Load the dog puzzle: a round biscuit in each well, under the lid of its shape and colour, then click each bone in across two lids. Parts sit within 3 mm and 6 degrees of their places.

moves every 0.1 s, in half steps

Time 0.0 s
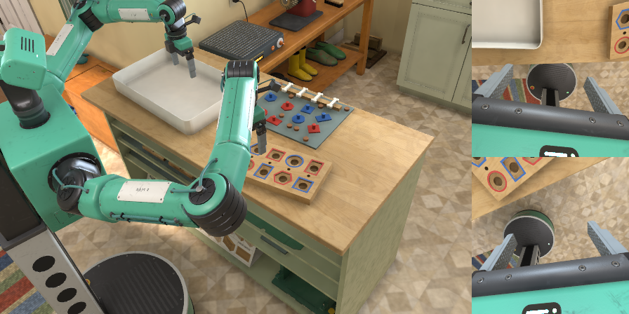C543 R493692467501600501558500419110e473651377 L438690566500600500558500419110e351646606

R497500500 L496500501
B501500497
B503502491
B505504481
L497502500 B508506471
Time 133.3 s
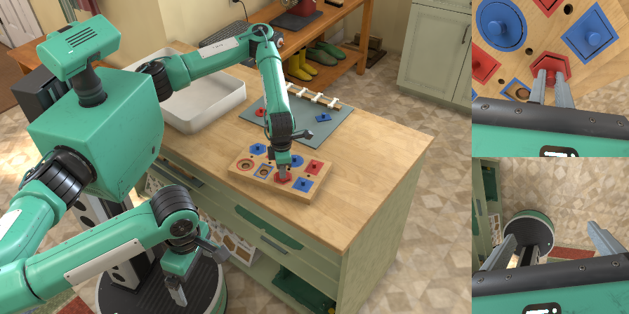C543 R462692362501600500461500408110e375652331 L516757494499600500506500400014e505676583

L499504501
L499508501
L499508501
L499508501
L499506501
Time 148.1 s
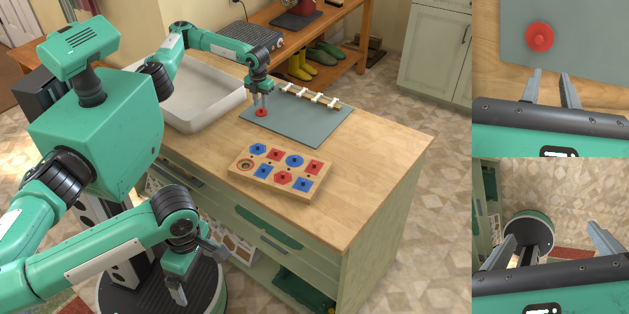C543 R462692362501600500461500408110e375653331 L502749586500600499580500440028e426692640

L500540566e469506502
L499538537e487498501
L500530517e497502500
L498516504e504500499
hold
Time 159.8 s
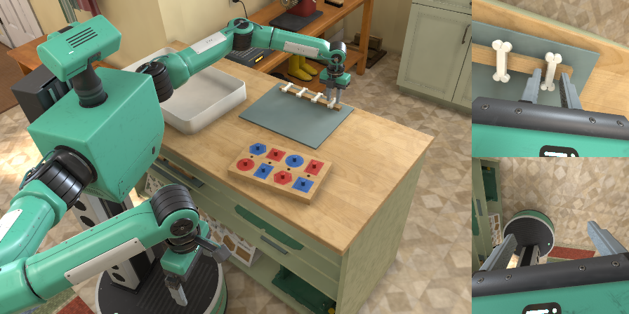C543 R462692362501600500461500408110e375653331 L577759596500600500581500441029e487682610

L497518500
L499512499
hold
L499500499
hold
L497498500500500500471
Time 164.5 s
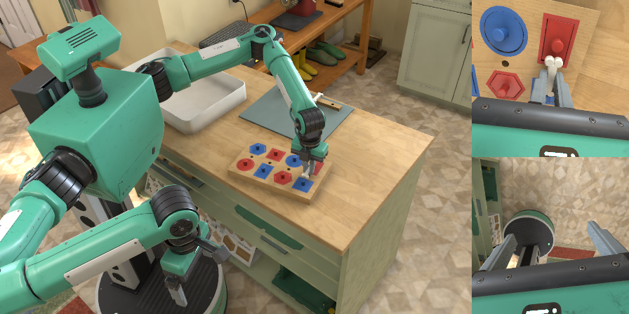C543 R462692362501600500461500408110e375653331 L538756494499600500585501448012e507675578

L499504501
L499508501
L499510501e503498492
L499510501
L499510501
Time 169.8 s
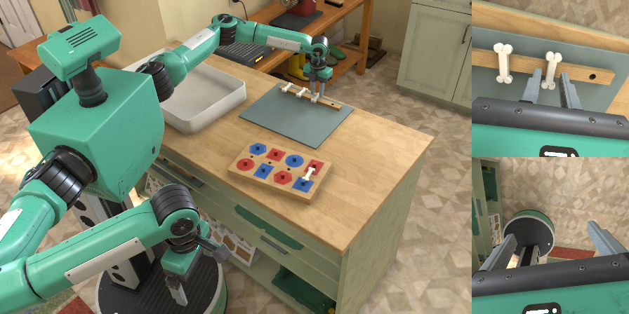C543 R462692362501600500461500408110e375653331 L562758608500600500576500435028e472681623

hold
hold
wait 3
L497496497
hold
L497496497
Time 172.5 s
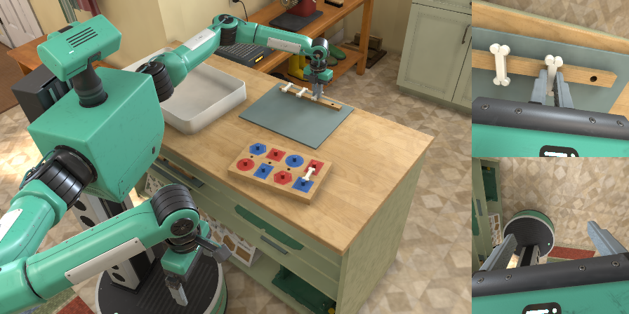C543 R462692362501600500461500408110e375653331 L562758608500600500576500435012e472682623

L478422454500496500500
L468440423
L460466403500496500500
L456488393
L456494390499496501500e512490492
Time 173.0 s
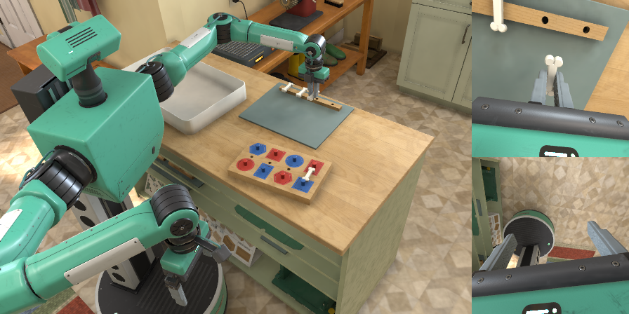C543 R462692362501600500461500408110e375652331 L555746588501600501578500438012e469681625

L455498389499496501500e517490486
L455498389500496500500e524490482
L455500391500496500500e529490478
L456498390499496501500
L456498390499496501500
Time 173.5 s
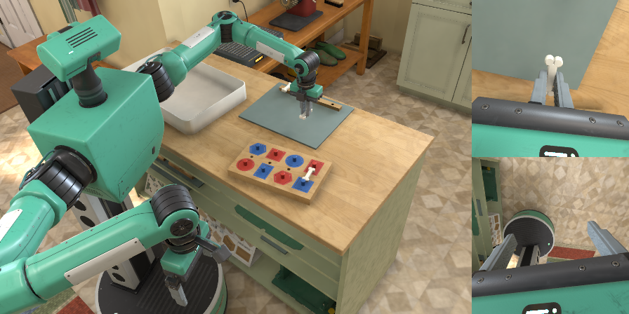C543 R462692362501600500461500408110e375653331 L544746559501600501581500441012e475678621

L455498389
L456498390499498499500
L456498390499496499500
L455498391499496501500e555482442
L455498391499496501500e557478435
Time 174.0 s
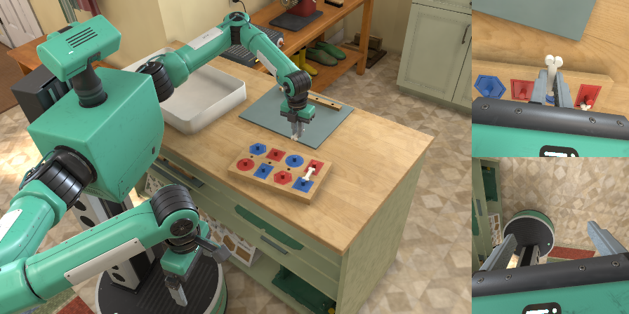C543 R462692362501600500461500408110e375653331 L532747530500600500583500444012e487675610

L456498390
L456504393499496499500
L464520413
L472538436499496501500
L484540466
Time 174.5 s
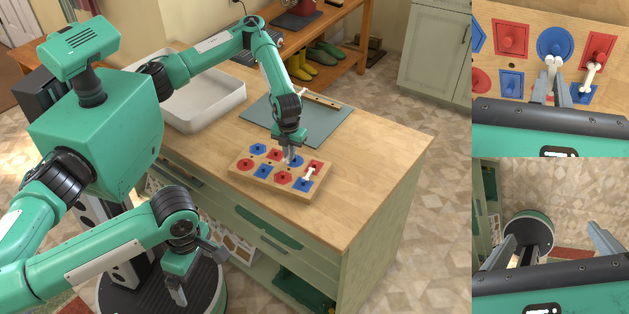C543 R462692362501600500461500408110e375653331 L523751505500600500584500446012e500674593

L493532487
L499518499499500499500
hold
hold
hold
hold
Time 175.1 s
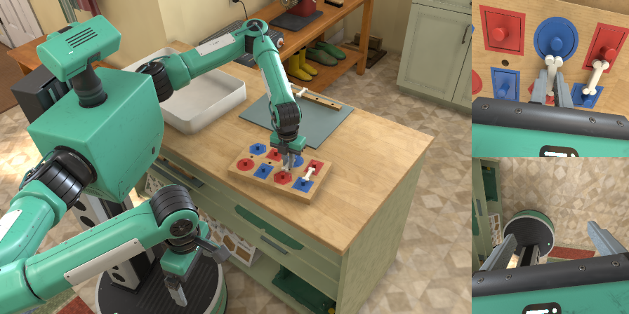C543 R462692362501600500461500408110e375653331 L522755504500600500585500447012e501675591

hold
L500498503
hold
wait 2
L497500500
L497502500500498500500
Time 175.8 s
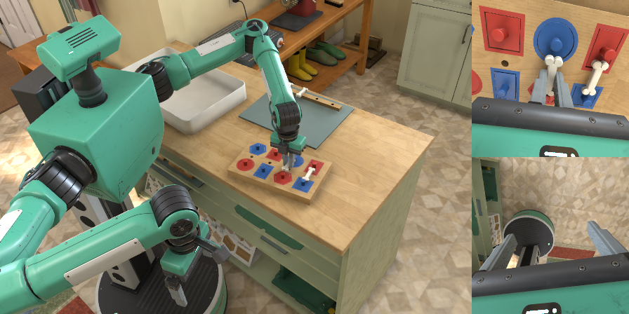C543 R462692362501600500461500408110e375653331 L522756504500600500585500447012e501676591

L497504500
L499506501
L499510501
L499510501
L499510501
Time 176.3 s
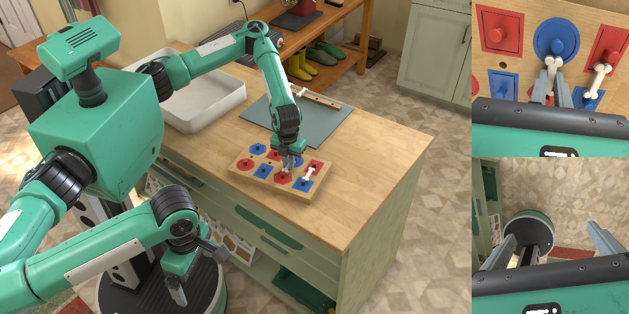C543 R462692362501600500461500408110e375653331 L522758504500600500585500447012e501676591

L499510501e504498490
L499510501
L499508501
L499510501
L499514501
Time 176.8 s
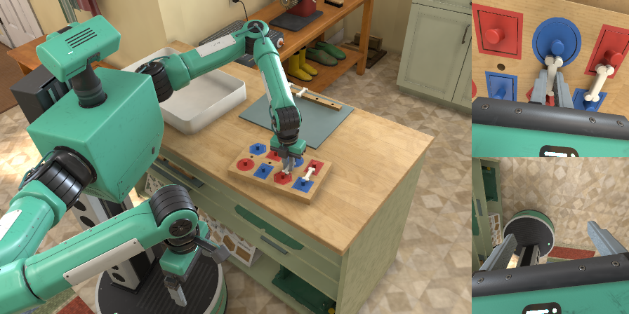C543 R462692362501600500461500408110e375653331 L522760504501600500585499447012e502676590

L499520501
L499524501
L499498501
hold
hold
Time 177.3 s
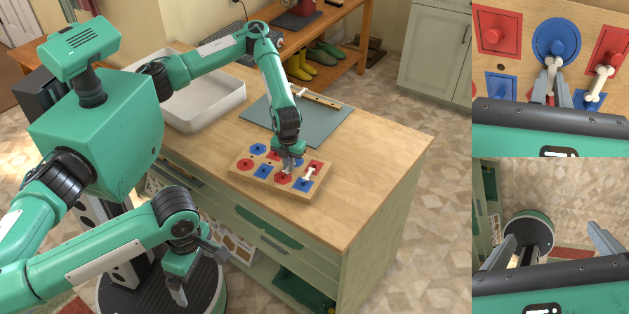C543 R462692362501600500461500408110e375653331 L522760504500600500585500448012e501677590

hold
hold
hold
L499496501
L499494501
hold
hold
L499498501
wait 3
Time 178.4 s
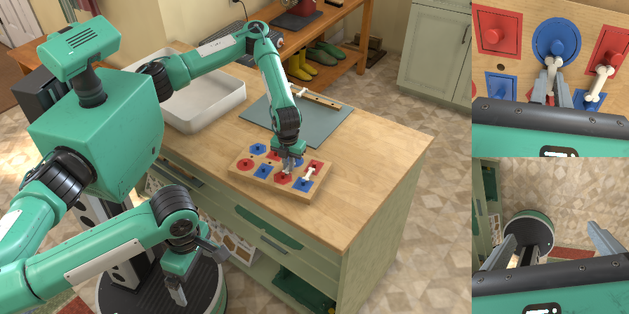C543 R462692362501600500461500408110e375653331 L522760504500600500585500447012e501677590

L499498501500500500516
hold
hold
hold
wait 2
L497478503
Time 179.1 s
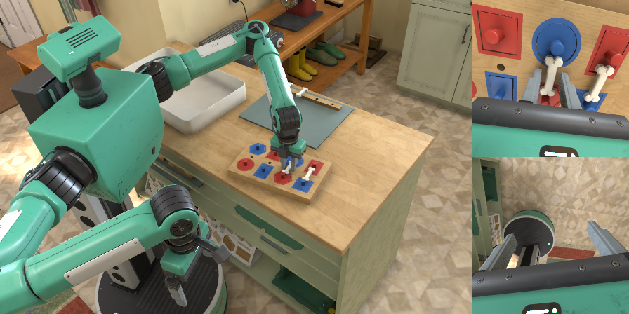C543 R462692362501600500461500408110e375653331 L522760504500600500585500448028e501677590

L498458510
L507452543500502500500
L516462578500504500500
L522478604
L523492614500504500500e440508576
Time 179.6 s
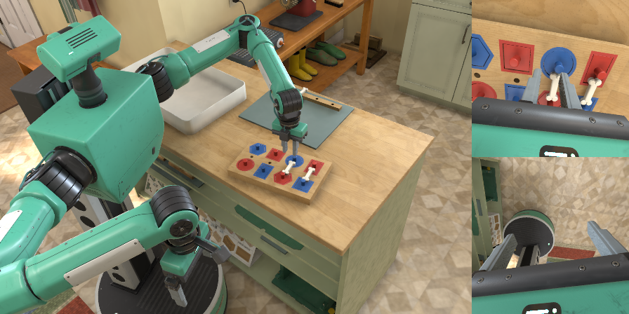C543 R462692362501600500461500408110e375653331 L525751517500600499584499446028e493675603

L524498618e437506571
L524498615501504499500
L523498614503504500500
L524498615501504501500
L524500615500504500500
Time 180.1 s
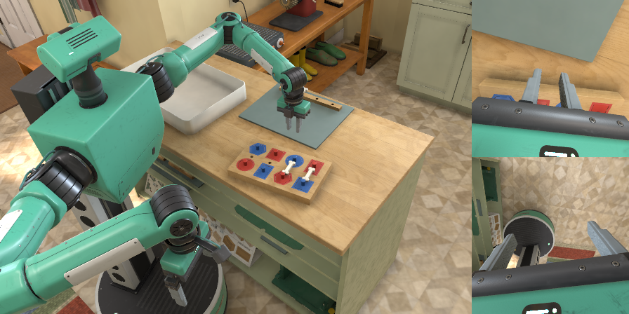C543 R462692362501600500461500408110e375653331 L531751545500600500582500443028e475679620

L524500615
L524498615501504499500
L524498615
L523498614503504500500
L523498614
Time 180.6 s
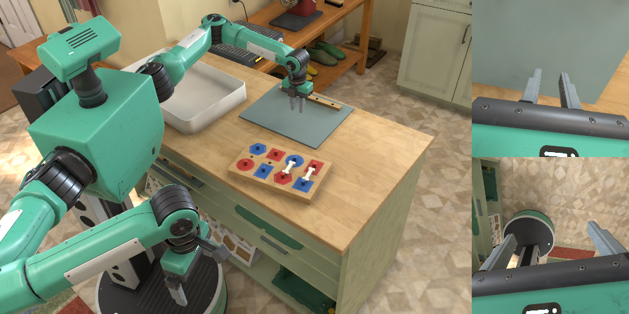C543 R462692362501600500461500408110e375653331 L538751575500600500580499441028e461683629

L523498614500504500500
L523498614500504500500
L524500612501504499500
L524504610
L522514598501504499500
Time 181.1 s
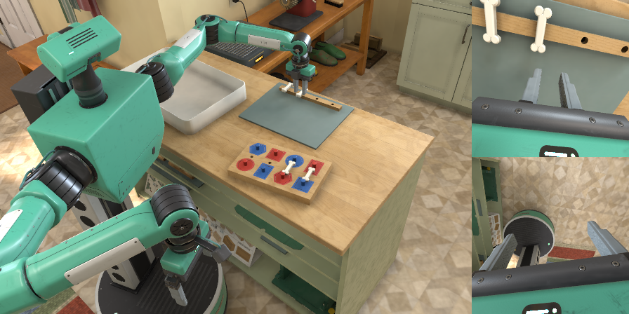C543 R462692362501600500461500408110e375653331 L545752608500600500578500438028e456685632

L516522578
L509526550
L505524523
L500514506
L497502500500502500500
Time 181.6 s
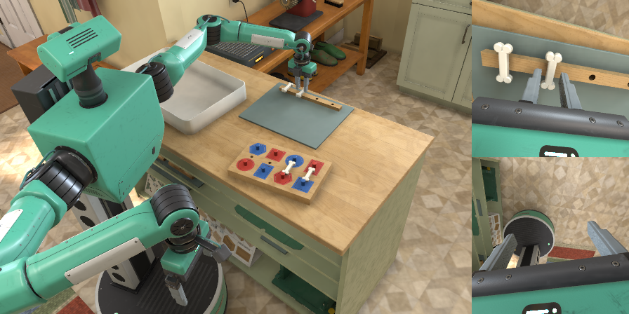C543 R462692362501600500461500408110e375653331 L548758620500600500577500436028e457685632

hold
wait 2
L499498499
hold
L497498497
hold
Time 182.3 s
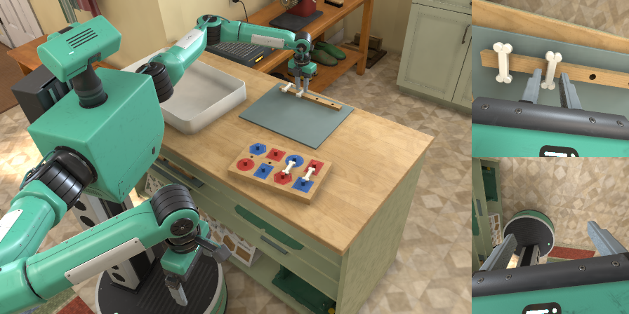C543 R462692362501600500461500408110e375653331 L548758620500600500577500436028e457685632

L497496497
hold
hold
L499508499
L499518501
L499520501
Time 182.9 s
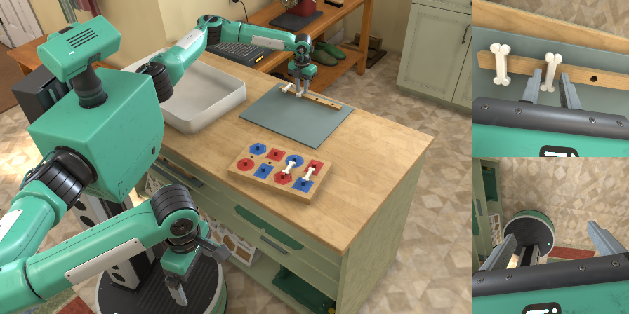C543 R462692362501600500461500408110e375653331 L548760620500600500577500436028e457685632

L497514500
L499506499
L499500499
hold
L499496499501500499472
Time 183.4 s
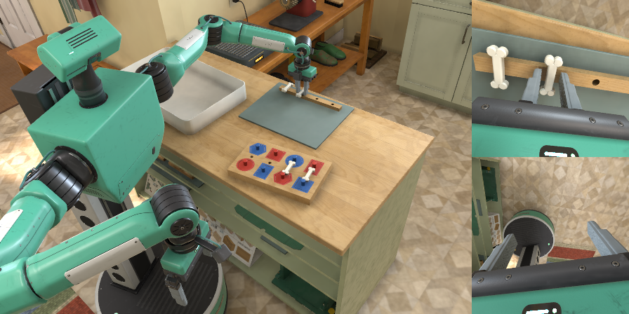C543 R462692362501600500461500408110e375653331 L548762620500600500577500436028e458685631

hold
hold
hold
hold
L496498498
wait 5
L499496501
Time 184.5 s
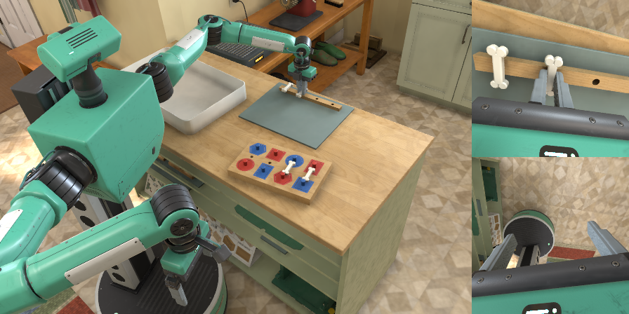C543 R462692362501600500461500408110e375653331 L548762620501600501577500436012e458685631

hold
hold
hold
L496480498
L497460497
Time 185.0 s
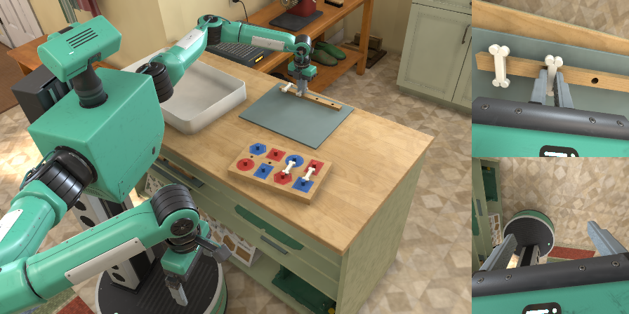C543 R462692362501600500461500408110e375653331 L548760620501600501577500436012e457685632

L492434488500498500500
L485422473
L473438440500498500500
L464464413499498501500
L457486400500496503500
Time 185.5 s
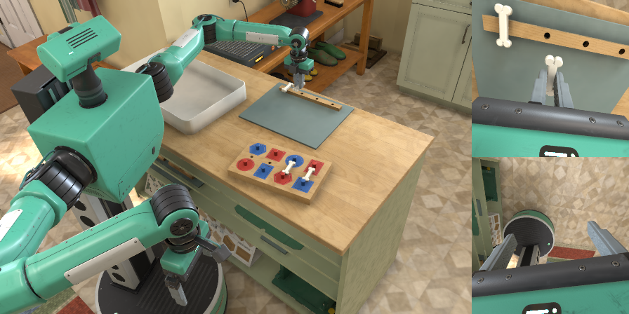C543 R462692362501600500461500408110e375653331 L543746606501600500578500437012e453685633

L457496397
L457500394500496500500
L457498394
L454498394499496501500
L456498396499496501500
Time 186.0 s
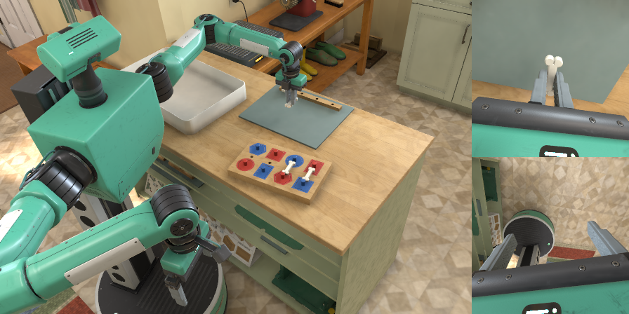C543 R462692362501600500461500408110e375653331 L532746579500600501580500440012e455684633

L457498394499496501500
L457500394499496501500
L456500396
Re503500500 L457498397499496499500e550488472
L457498397
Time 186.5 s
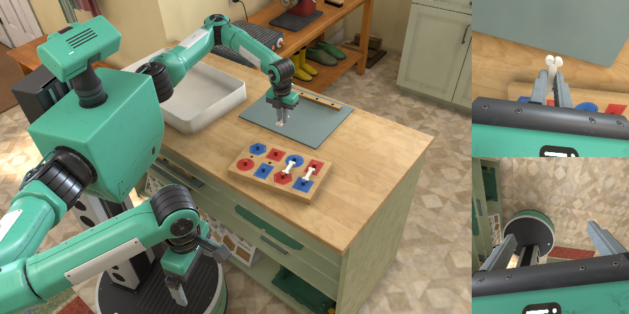C543 R462692362501600500461500408110e375653331 L522746554500600501582500443012e465683627

L459496396499496501500
L456500396499496501500
L457498397
L457500397500498500500e571486441
L459506401499496501500
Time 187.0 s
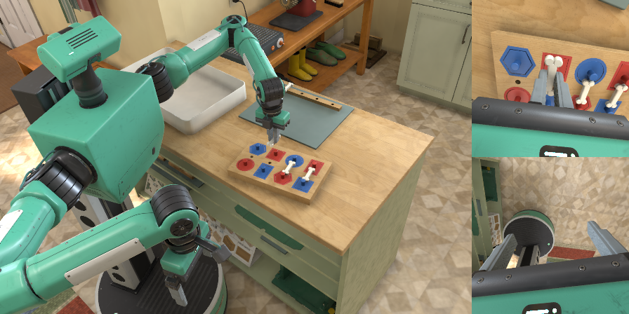C543 R462692362501600500461500408110e375653331 L510747524500600501584500445012e483680614

L467522419
L476538443499496501500
L485540470
L493530490
L497516500499500499500
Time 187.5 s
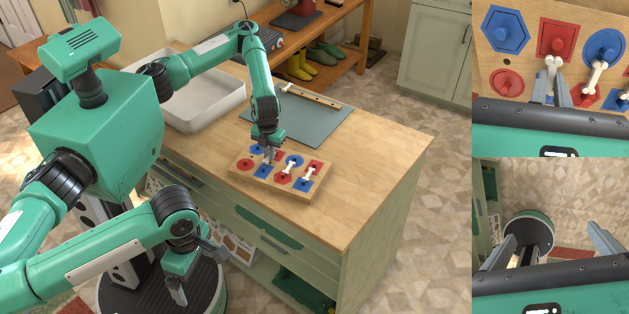C543 R462692362501600500461500408110e375653331 L506755513499600500585501448012e493681604

hold
hold
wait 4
L500500503
hold
hold
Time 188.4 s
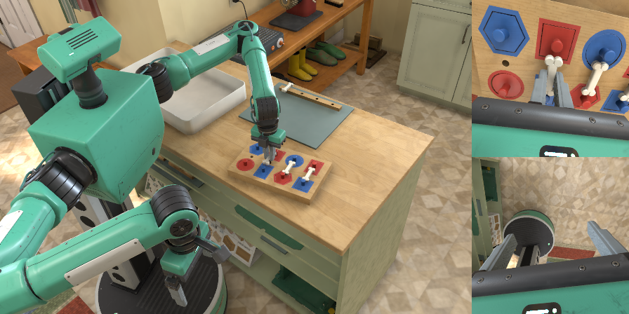C543 R462692362501600500461500408110e375653331 L506755514499600500585500448012e492682604

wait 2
L499500499
L499504499
L499508499
L499510501
L499510501
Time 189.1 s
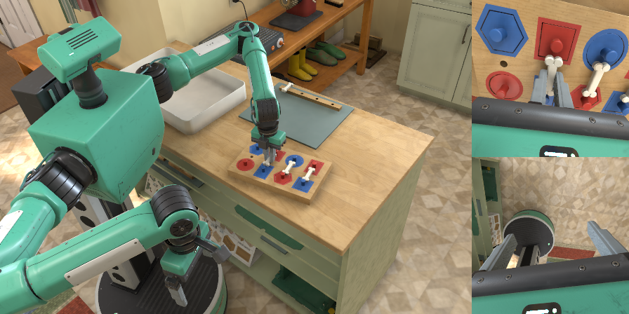C543 R462692362501600500461500408110e375653331 L506757513499600500585500447012e493682604

L499508501
L499508501
L499510501
L497510500
L499510501
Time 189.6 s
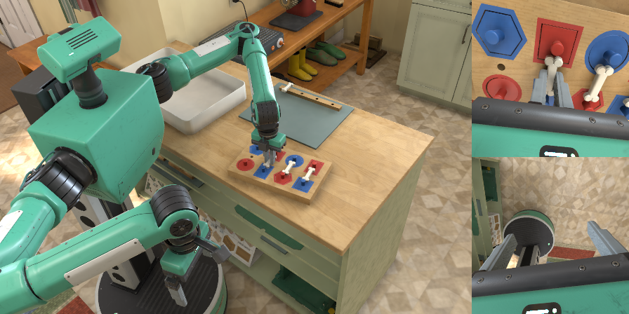C543 R462692362501600500461500408110e375653331 L506759513500600500585500448012e493683603

L499514501
L499518501
L500500500
hold
hold
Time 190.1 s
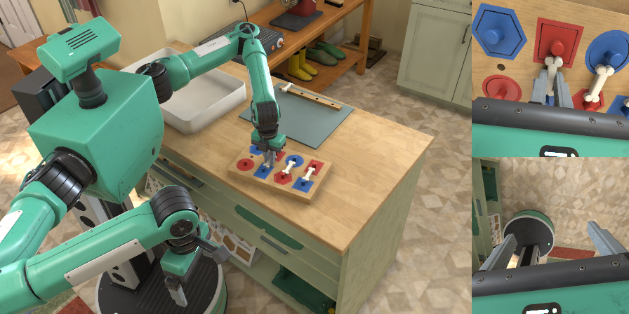C543 R462692362501600500461500408110e375653331 L506760513500600500585500447012e493684603

hold
hold
hold
L499498501
L499496501
L499494501
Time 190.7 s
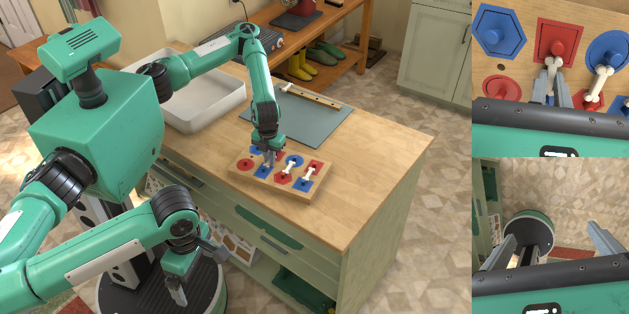C543 R462692362501600500461500408110e375653331 L506760513500600500585500447012e493684603

hold
hold
L499498501
L499498501500500500500
hold
hold
L499498501500500500516
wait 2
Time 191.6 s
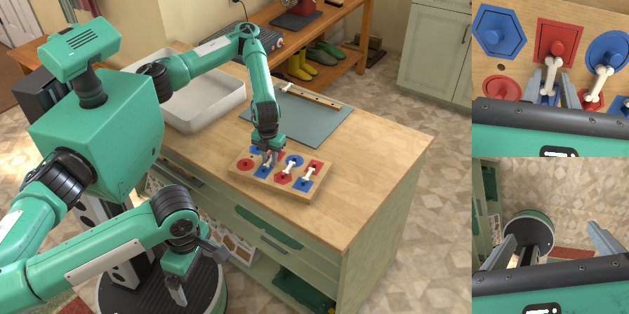C543 R462692362501600500461500408110e375653331 L506760513500600500585500448028e493684603

hold
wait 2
L497480503
L501462510
L509456538500502500500
L514460570500504500500
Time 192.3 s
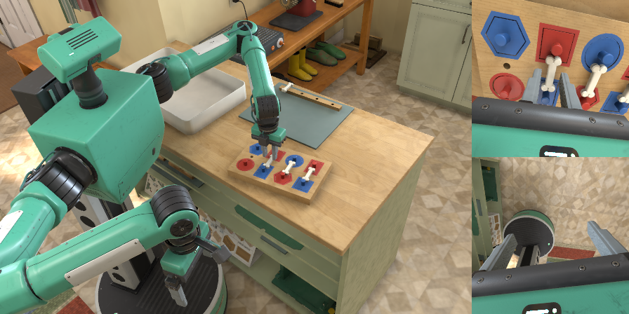C543 R462692362501600500461500408110e375653331 L507754517500600500585500447028e490682607

L519474595
L523488605500504500500
L523498608500504500500
L523500608500504500500
L523498608
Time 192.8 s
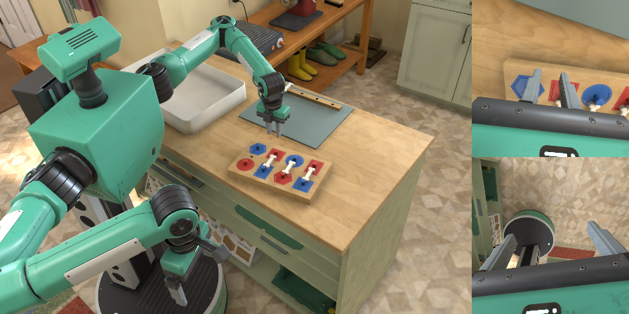C543 R462692362501600500461500408110e375653331 L513751543500600499583500444028e469684625

L523498608500502500500
L521498607500504500500
L521498607
L524498607501504499500
Re503500500 L524498607e454510519
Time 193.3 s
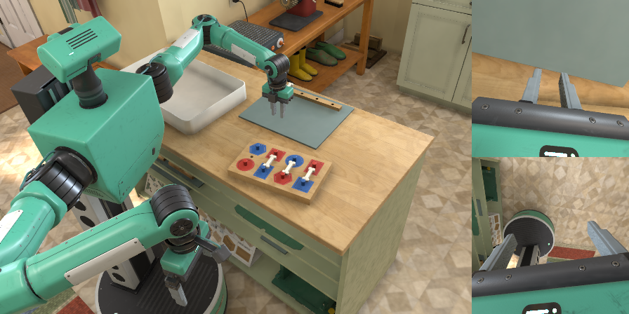C543 R462692362501600500461500408110e375653331 L520750571500600499581500442028e451685634

L523498605503504500500e459512515
L523498605
L523498605500504500500
L521498607
L523496605501504499500
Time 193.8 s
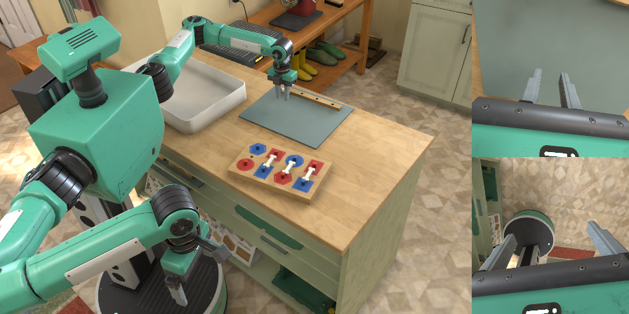C543 R462692362501600500461500408110e375653331 L526750599499600499579500439028e441687637

L521498607
L524500604501504499500e497504500
L522506601e504506499
L519516587500502500500e509504497
L514526570501502499500
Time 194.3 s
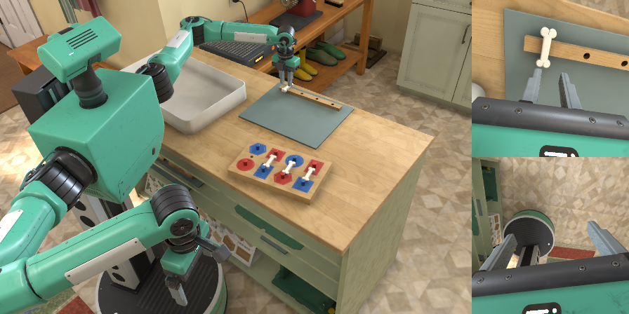C543 R462692362501600500461500408110e375653331 L532752626500600499578500437028e440687638

L509528541
L504522518501502499500
L498512504
L497502500
hold
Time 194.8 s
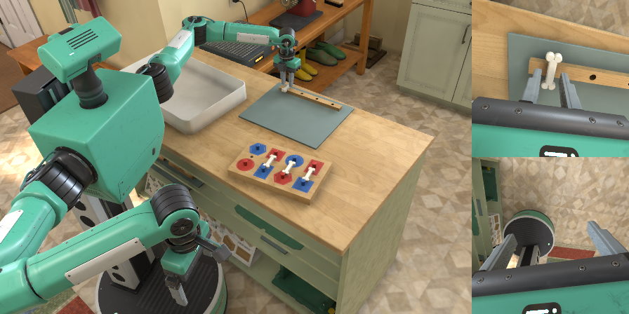C543 R462692362501600500461500408110e375653331 L533758632500600500577500436028e441687637

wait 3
L497498497
L499496496
L497496497
hold
hold
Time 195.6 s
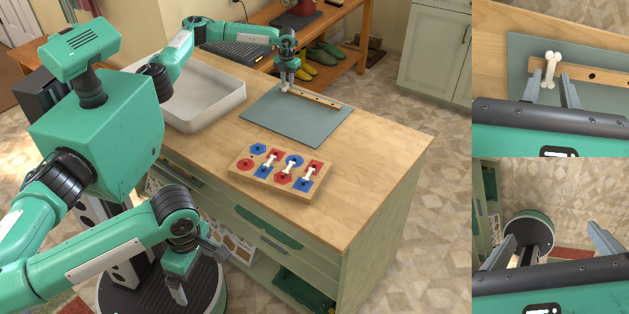C543 R462692362501600500461500408110e375653331 L533757631500600500577500436028e441687637

hold
L497510500
L499520501
L500520500
L499514499
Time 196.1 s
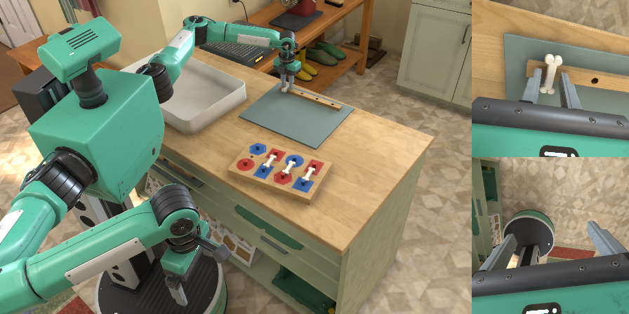C543 R462692362501600500461500408110e375653331 L534761632500600500577500436028e442687637

hold
L497500500
hold
L497498500500500500472
hold
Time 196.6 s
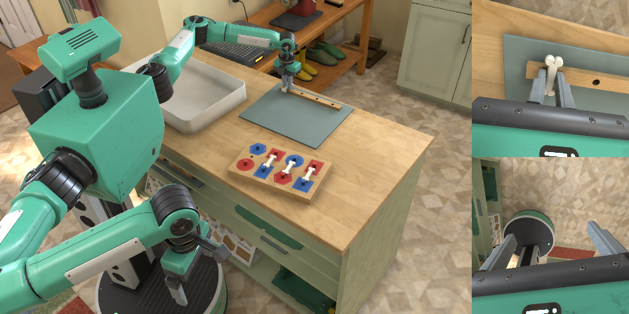C543 R462692362501600500461500408110e375653331 L533762632500600500577500436012e442687637

hold
L499496499
hold
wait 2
L497480500
L497458497
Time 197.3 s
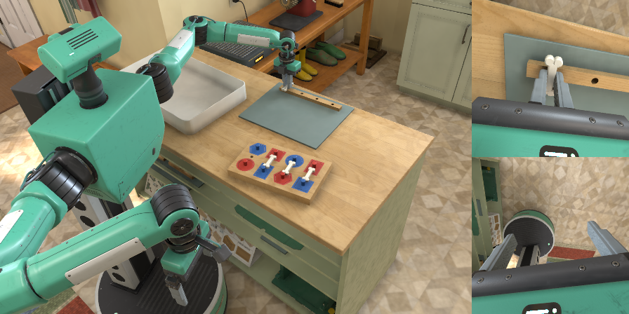C543 R462692362501600500461500408110e375653331 L534760632500600500577500436012e442687637

L493432487
L487418471500498500500
L473438440500496500500e482508504
L461470413e482512504
L454490397500496500500
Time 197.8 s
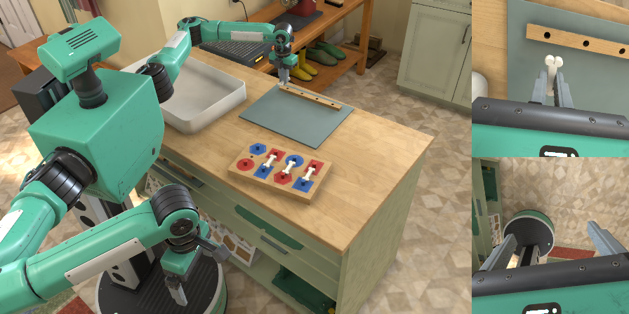C543 R462692362501600500461500408110e375653331 L528746618501600500578500437012e437688638

L454498394
L455500391499496501500
L455500391499496501500
L456498393499496501500e511502497
L454500394499496501500
